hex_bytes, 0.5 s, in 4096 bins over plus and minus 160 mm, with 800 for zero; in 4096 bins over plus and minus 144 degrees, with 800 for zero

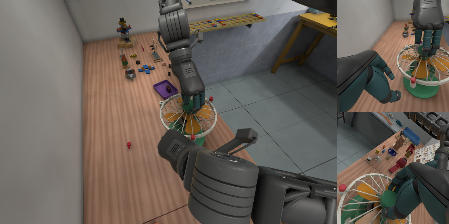R 66 362 336, -1 100 -3, 38 -2 -93, 39, tips 15 13 124, 24 67 125, 6 68 126, -11 43 55. L 38 375 191, 26 91 32, 78 0 -62, 18, tips 15 -24 125, 15 -70 125, 6 -43 74, -10 -40 66. Base. Camera 560, -1 76 64, 100 1 0

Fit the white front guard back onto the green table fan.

81980374980080080056B7FF73B80C80C8F38088008F180380D7E684E8167F97EE8027F77F1D14800800800800800800800800800800800800800800800
